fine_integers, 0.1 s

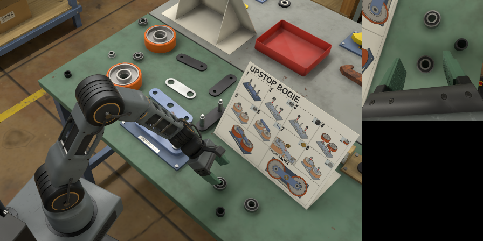R 389 -343 85, 7 -71 -70, -100 -9 -1, 69. Base. Camera -301 -586 1229, 55 30 -78, 48 -88 0
38868,-34339,8550,18403,-16898,7771,6900,0,0,0

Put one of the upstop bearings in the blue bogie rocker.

38886,-34458,8012,18416,-16845,7686,6900,-1,0,0
